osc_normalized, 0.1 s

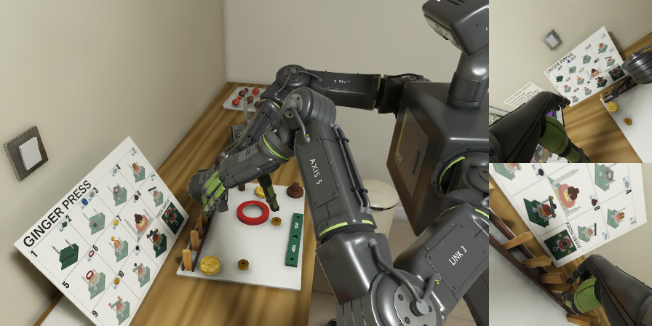R 588 -91 74, -3 -43 -90, 100 -8 0, 5, tips 15 32 124, 16 60 125, 7 44 68, -9 40 60, -21 39 54. L 449 197 307, 0 0 -100, -100 0 0, 96, tips 15 12 123, 21 -106 124, 4 -106 125, -13 -107 122, -28 -104 102. Base. Camera 385 726 736, 9 -84 -54, -99 -11 -1

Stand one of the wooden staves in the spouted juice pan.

[-0.002, -0.003, 0.017, 0.000, 0.000, 0.000, 1.00, 0.000, 0.000, 0.000, 0.000, 0.000, 0.000, 0.000, 0.001, -0.010, 0.001, 0.005, -0.009, 0.000, 0.006, -0.006, 0.000, 0.000, 0.000, 0.000, 0.000, 0.000, -1.00, 0.000, 0.000, 0.000, 0.000, 0.000, 0.000, 0.000, 0.000, 0.000, 0.000, 0.000, 0.000, 0.000, 0.000, 0.000, 0.000, 0.000, 0.000]
